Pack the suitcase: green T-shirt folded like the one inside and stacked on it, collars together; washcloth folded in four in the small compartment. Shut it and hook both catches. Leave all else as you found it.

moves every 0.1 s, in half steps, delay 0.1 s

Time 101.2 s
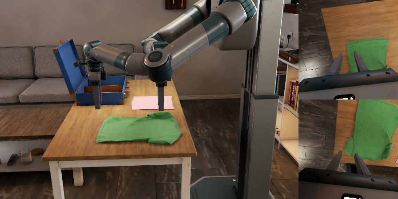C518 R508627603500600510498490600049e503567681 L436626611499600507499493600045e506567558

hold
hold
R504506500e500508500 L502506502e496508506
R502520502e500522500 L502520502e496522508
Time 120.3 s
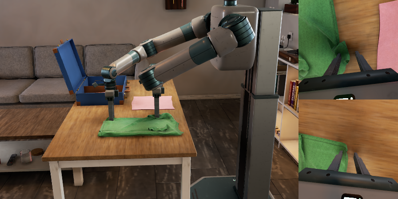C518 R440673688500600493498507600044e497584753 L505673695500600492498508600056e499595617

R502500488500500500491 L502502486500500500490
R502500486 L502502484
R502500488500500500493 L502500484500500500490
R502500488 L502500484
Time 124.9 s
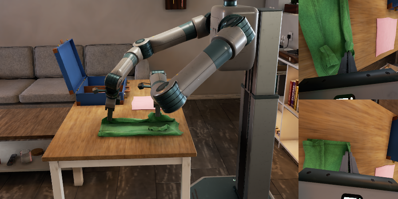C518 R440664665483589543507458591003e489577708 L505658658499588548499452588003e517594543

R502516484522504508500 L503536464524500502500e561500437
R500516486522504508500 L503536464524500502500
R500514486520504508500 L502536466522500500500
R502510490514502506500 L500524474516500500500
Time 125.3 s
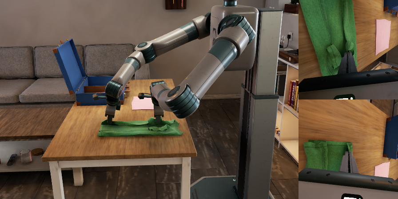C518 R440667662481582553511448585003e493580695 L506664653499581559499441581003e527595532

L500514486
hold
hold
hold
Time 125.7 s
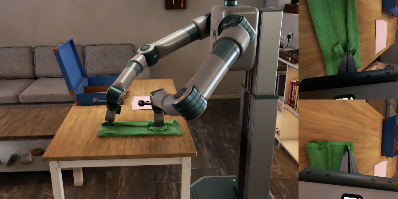C518 R440669660479578558513443581003e495582688 L505667649499577564499436576003e532595528

hold
hold
hold
R504498504
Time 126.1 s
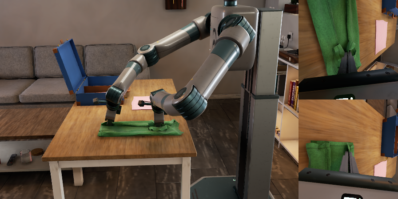C518 R440669660479578558513443581003e495582688 L505667649499577564499436577003e532595528

L502498504
hold
hold
hold
L502500496
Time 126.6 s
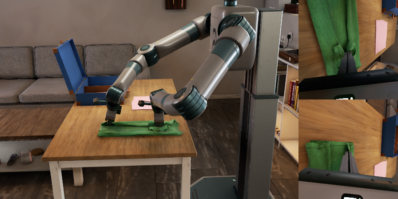C518 R440669661479579558513443581003e495582688 L505667649499577564499436577003e532595528

R502498500 L502500488
L502502482
R502498498 L502502482
L502502488
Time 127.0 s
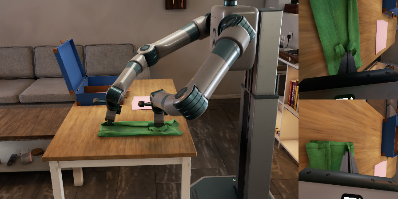C518 R440669660479579558513443581003e495582688 L505668647499577564499436577003e532594527

L502500494
hold
L502498500
hold
R504496502
hold
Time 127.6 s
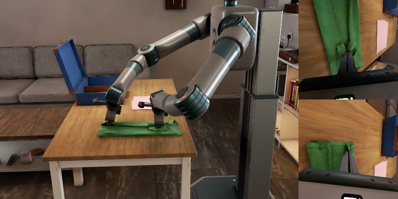C518 R440669660479579558513443581003e496582688 L505668646499577564499436577003e533594526

hold
R502498502
hold
R502498502500500500510 L502498502500500500510
R502498502500500500506 L502498502500500500507
hold
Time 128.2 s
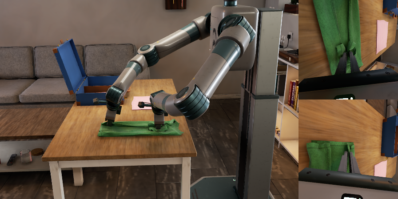C518 R440669660479579558513443581013e496582688 L505668646499577564499436577012e533594526

hold
R504498502500500502508 L502498502500500502509
hold
hold
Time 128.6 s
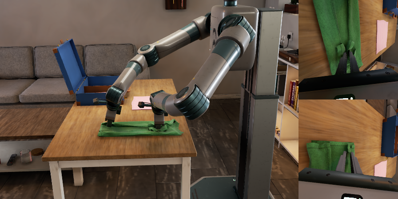C518 R440669660479578558513443581016e496582688 L505668646499576564499436576018e533594526

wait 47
R502496500 L502496500
R504488496 L502488492
R506480490500500500503 L502478484
R508474484 L502470478
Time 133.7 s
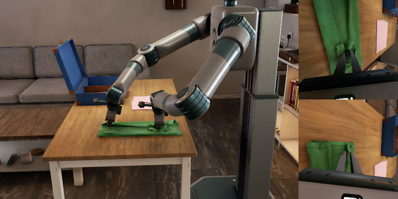C518 R440669660479578559513443581016e495582688 L505667646499576564499436576018e534593525

R510470482 L502466476500500500503
R508470480 L504466474
R508468482 L502466474
R510470482 L504466474
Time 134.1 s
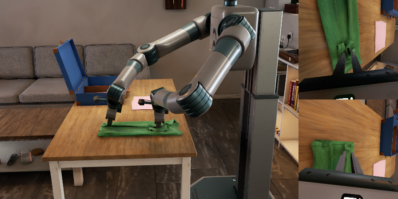C518 R441665657479578559513443581019e495580687 L505663642499576564499436576021e535590522

R510472484 L502466476
R508478488 L502476484
L502484492
hold
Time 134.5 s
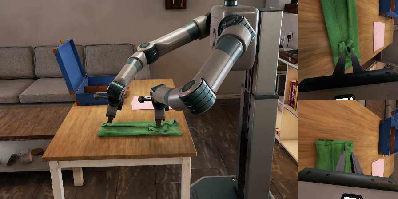C518 R443661654479578559513443581019e495579685 L506658637499576564499436576021e537585518

hold
L502498502
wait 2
L502498502
R502488502e502486490 L502488502e496486500
R502472502e502468490 L502472502e496468500
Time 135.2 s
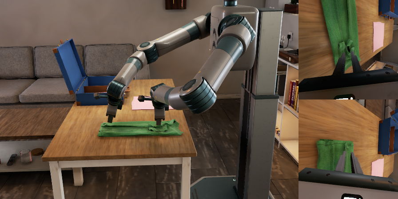C518 R443660654479578559513443581019e495578685 L506657637499576564499436576021e537585518

R502452502e502452492 L502452502e498452500
R504438502e500442496 L502438502e498442500
R504432502e500440498 L502432502e498438498
R502434502e500442496 L502436502e498440500
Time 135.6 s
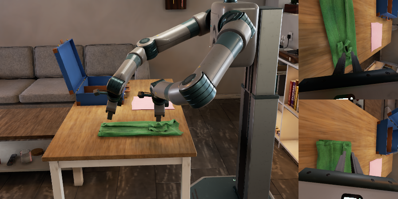C518 R443654653479578559513443581019e495572685 L506651637499576565499435576021e537579517

R502448502e506450492 L502448502e500446502
R502468502e508466488 Le500462502
hold
hold
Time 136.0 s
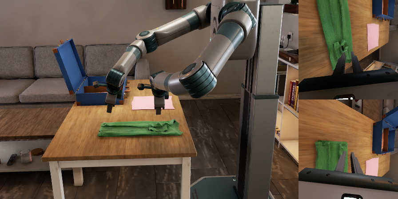C518 R442646653479578559513443581019e495563685 L506643637499576564499436576021e537570517

hold
hold
R516492514494490494504 L508500496494510506503
R532486526488480488507 L512502492488520514506
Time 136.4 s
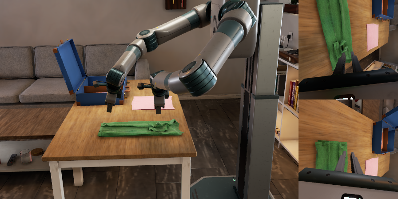C518 R443645653479578559513443581019e495562684 L506643637499576565499435576021e537569518

R543482539482472484500 L516506488484526520500
R549482545480468482503 L516508488480530524500
R553482547480468480500 L518508486480532524500
R553482543480468480503 L518506484480532524505
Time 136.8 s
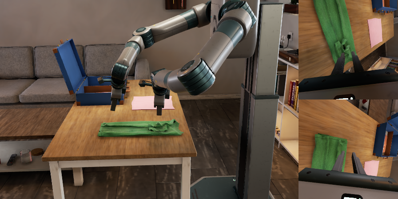C518 R448643658477584550499449586029e489560701 L507644635499581559513442580027e536569518

R555482543480466478500 L518508482480532524500
R553480543480466480503 L518508482480532524503
R555480543480466480500 L516508484480532524500
R557482543480466480500 L516506484480532524500
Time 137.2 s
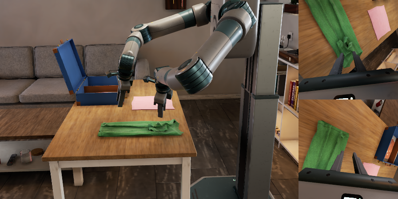C518 R456641664479591536477459589035e487558720 L510645632498586550535454582035e534568519

R565490535484464482500e505486590 L518508490480532522500
R574498525486462486505 L520510494482532518505
R582506517488458488500 L522512498484534516500
R584512515488456488500 L522512496486534514500
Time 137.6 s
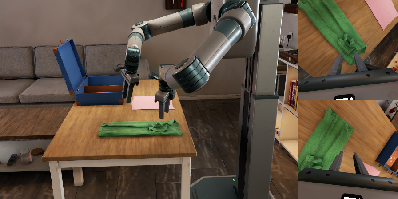C518 R465639670481595523457471585040e487556736 L513647630495591541554467578040e531568521

R586512513490456490500 L524510498486534514500
R586512513490456490505 L524510500486534514505e474498522
R588512513490456490500 L524510500486534514500e472498524
R588512513488456490500 L522512500486534514500
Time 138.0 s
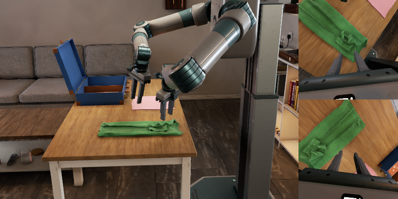C518 R478641672482597514436478574045e490557745 L516649630495593535570478568045e528568524

R588512515488456490500 L524512500486534514500
R588512513488456490505 L522512500486534514505
R588510513488456490500e519508546 L522512498486534516500
R588514511490456490500e515504540 L522512500486534514500
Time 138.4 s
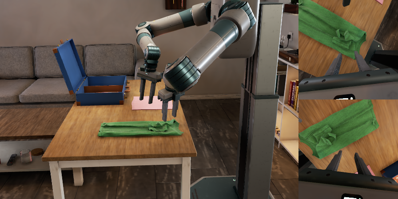C518 R491643673485599503419486557050e493559753 L519651630494595529583488555050e524569527

R588522499490458494500 L526514500486536512500
R586532487492460498504 L530516504486536510504
R586540477494460500500 L536520505486538510500
R588544471494460500500 L536522505486538508500
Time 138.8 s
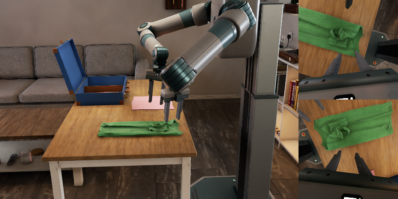C518 R505647674489599495408491537054e495561758 L523653630492597523592498539054e521570531

R588544469494460500500 L536522505488538508500
R588546469494460502504 L536522507488538508504
R588546469494460502500 L536522507488538508500
R584544471494462502500e507544462 L534520506488536506500e473512544
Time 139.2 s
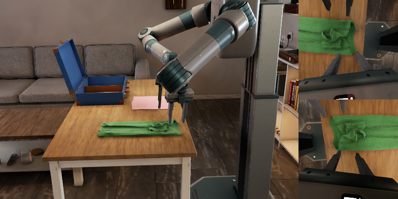C518 R518654669490599490402492517058e496569753 L528657630492598518598505519058e518573537

R560530479496472502500e504528472 L524514504490526504500e478506534
R536516489 Le484502522
hold
hold
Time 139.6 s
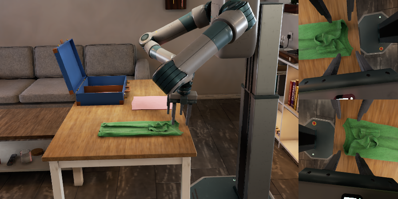C518 R529660665491599486400491500058e497575748 L532660631492599514600508502058e515575542

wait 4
R500500500
hold
hold
hold
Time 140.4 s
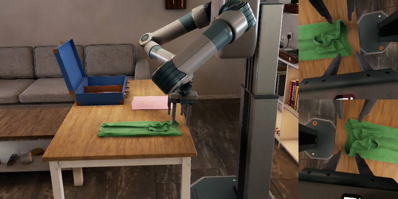C518 R529660665491599486400491499058e497575748 L532660631492599514600508502058e514575543

R502518500 L504518500500500502500
R502536500500498500500 L504538500
R502552500 L504554500
R500554500 L502556500500502502500
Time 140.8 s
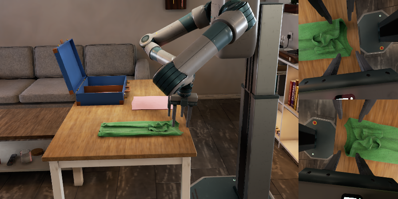C518 R529663665491599486400491499058e498576748 L533663631491599514600508502058e515577543

R502546500 L504546500
R502532500 L502534500
R502522500500500500500 L502522500
R502516500 L502516500
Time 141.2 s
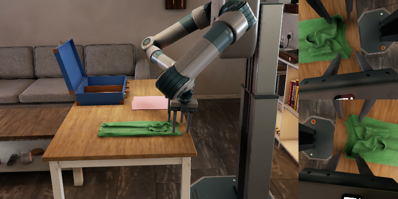C518 R529670665491599486400491498058e500581748 L533670631491599514600509501058e517581543

R502516500 L500514500
R500514502 L502514500
hold
R502504502
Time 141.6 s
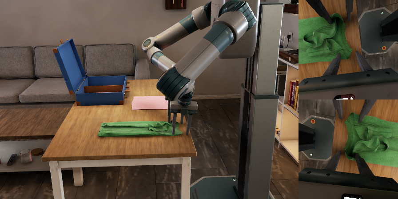C518 R529673665492599486400491498058e501582748 L533673631491599514600509501058e518582543

hold
hold
R498504502 L498506500e496498504
R494504502500500500490 L494506500500500502490e494496504
R490504502 L490506500
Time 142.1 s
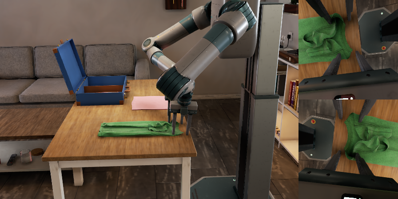C518 R529673665492599486400492498058e501582748 L533673631492599514600508501055e518582543

R484504500500500502486 L482504502500498504489
R482504500 L480504500
R484502500500500502490 L482504502500500502490
R484502500 L482504502
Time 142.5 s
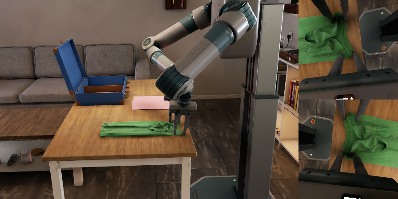C518 R527673665492599486400492498027e501581748 L531673631491599514600509501028e517581544

R486504502500500502490e496490500 L484504500500500502490
R486504502 L484504500500500502490
R488504502500500500492 L488504500500500502491
R486504502 L488504500
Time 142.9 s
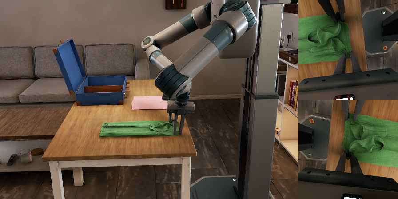C518 R525673665491599486400491498009e500580748 L528673631491599514600509501010e516580544

R488504502500500500495 L490506500500500500495
L490506500500500500495
R496506502
hold
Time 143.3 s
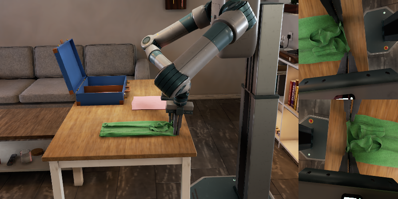C518 R524673665492599486400491498004e500579748 L527673631491599514600509501004e516579544

hold
R498506502500500500490 L498506500500498500490
hold
hold
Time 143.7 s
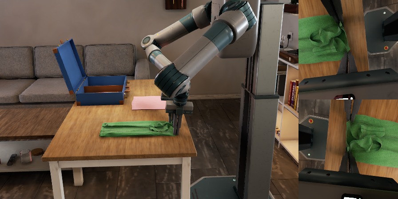C518 R523673665492599486400491498004e500579749 L527673631491599514600509501004e516579544

hold
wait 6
R492492502 L490490500
R484478502 L484476500
R478464502500500498500 L478464500500500498500
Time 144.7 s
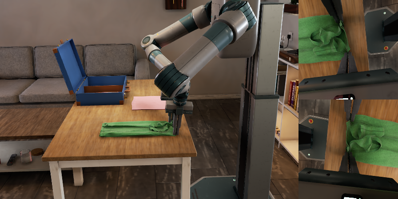C518 R523672665492599486400491498004e500578749 L526672631491599514600509502004e516579544

R478456502 L478456500
R478452502500500498500 L480452502
R478452500500500498500 L478450502500500498500
R472450500 L472450502
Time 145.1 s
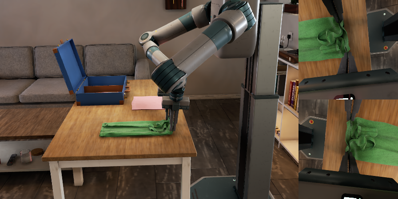C518 R519666665493599486400492498004e497574750 L523666631492599514600508502004e514574543

R466452502500500496500 L462452501500500496500
R460452501e478442506 L458452503
R456452501500500496500e480442506 L456452503e474444500
R456450501 L456450503500500496500
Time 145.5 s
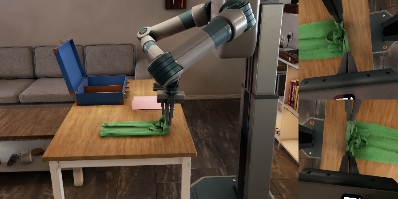C518 R513658665494599486400494498004e495566751 L517658631493599514600507502004e511567542

R456450501500500496500 L456450501
R458452501 L456450501
R456452501500500496500 L456452501500500496500
R454456501 L452456501
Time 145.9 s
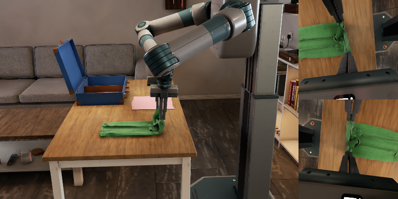C518 R506651665496599486400496498004e492558753 L509651631495599514600505501004e507559542

R450462501 L448462501
R448466501500500498500 L446466501500500498500
R448468501 L446468503500500498500
R446468501500500498500 L446468503500500498500
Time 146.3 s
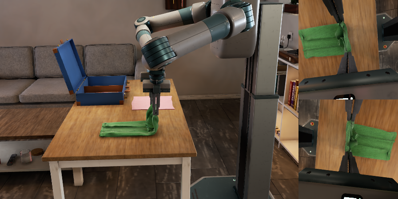C518 R498645665498599486400497498004e491551754 L501645631497599514600503501004e505552541

R446468501500500498500 L446468503500500498500
R446468501500500498500 L446468501500500498500
R448468501500500498500 L444468501500500498500
R448470501500500496500 L446468501500500498500
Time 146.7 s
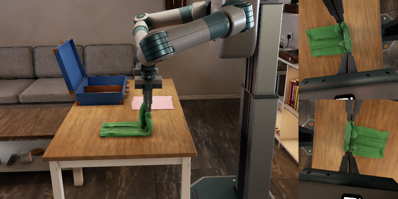C518 R489640665499599486400499498004e490546755 L492640631498599514600502501004e504547542

R446472501e494472496 L444470501500500498500
R444482501500500496500 L442480501500500496500e486476516
R442494501500500496500 L440492503500500496500
R438502501500502496500 L438502503500500494500
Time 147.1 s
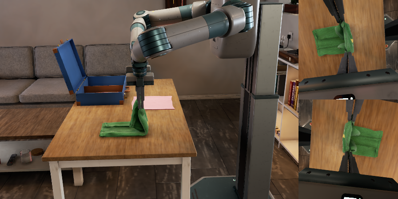C518 R480637665501599486400501498004e489542754 L483636632500599514600500501004e502543543

R438506501500502494500 L436508503500500494500
R438508501 L436508503500500494500
R438510501500500494500 L436508501500500496500
R438510501 L436508501500500496500
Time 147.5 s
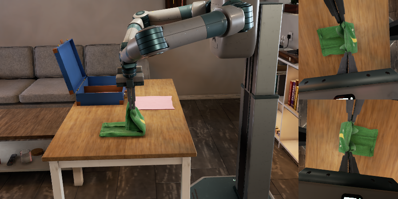C518 R470638665505599486400504499004e489542752 L473637632503599514600496501004e500543547

R442508501500500494500 L440508501500500496500
R460506501 L456506501
hold
R492500502
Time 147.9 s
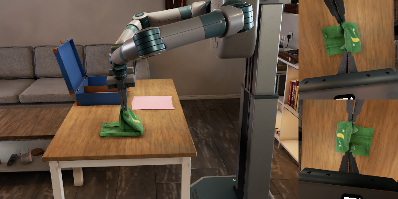C518 R462639665508599486400508498004e488544749 L463639632506599514600494501004e498544551

L500498500500500500500
hold
R502498500 L502498500
hold
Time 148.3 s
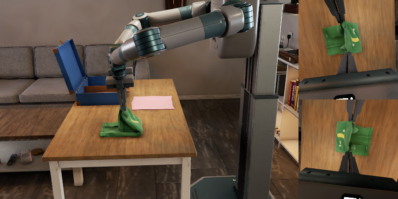C518 R461640665507599486400507498004e488544749 L463639632506599514600494501004e497544552

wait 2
R502500500 L504500502
R502510500e498510496 L502510502e496510506
R502528500e498528496 L502528502e496528506
R502548502e500550498 L502548500e496548506
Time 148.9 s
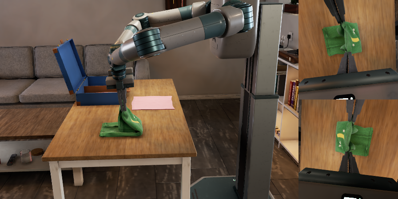C518 R461640665507599486400507498004e488545748 L463640632506599514600494501004e497544552

R502560502e500564498 L502560500e498562506
R502564502e500568498 L502564500e498566504
R502558500e500564498 L502558500e498564504
R504544500e500550498 L502544500e498552504
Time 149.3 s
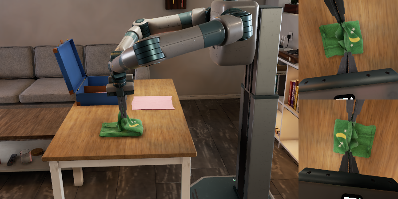C518 R461650665508599486400507498004e488553748 L463650632506599514600494501004e497552552

hold
hold
hold
hold
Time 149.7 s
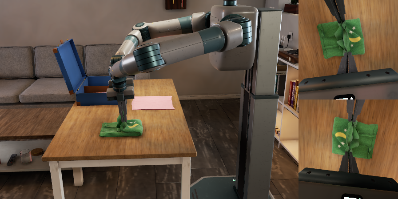C518 R461654665507599486400507498004e488558749 L463654632506599514600494501004e497558552

hold
R488506502500500498500 L488506502500500496500
R476512502500500496500 L474512502500500494500
R466516502500500494500 L464516501500500494500
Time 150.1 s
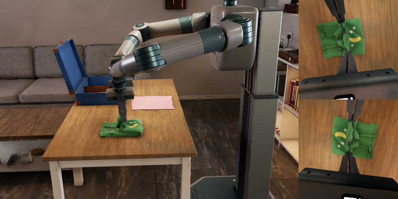C518 R460655666508599486400508498004e488559748 L462654632507599514600493501004e497559552

R462518501 L460518499500500494500
R460516501498500496500 L458518501500500494500
R460516501498500494500 L458518501500498494500
R460516501 L458518501500498494500
